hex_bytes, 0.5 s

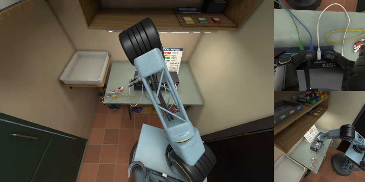R 54 797 592, -9 99 -10, -99 -9 7, 26, tips 0 -24 158, 30 125 157, 0 26 160, -30 125 156. Base. Camera 898, 0 83 55, 100 0 0

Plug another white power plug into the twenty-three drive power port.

8577FF6A7800800800D9E8008008008008008008007C7802800800800800800800
